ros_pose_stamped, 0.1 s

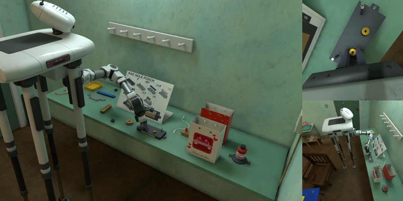R 499 -376 795, 24 -26 -93, -74 -67 0, 21. Base. Camera -727 -1129 1834, 75 44 -50, 53 -85 4
pose: {position: {x: 0.4989, y: -0.3759, z: 0.7948}, orientation: {x: 0.898, y: -0.400, z: 0.167, w: 0.073}}
gripper: {position: 0.0206}
base: {forward: 0.0000, left: 0.0000, turn_left: 0.000}

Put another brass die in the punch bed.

pose: {position: {x: 0.4984, y: -0.3765, z: 0.7938}, orientation: {x: 0.898, y: -0.400, z: 0.167, w: 0.073}}
gripper: {position: 0.0316}
base: {forward: 0.0000, left: -0.0002, turn_left: 0.000}
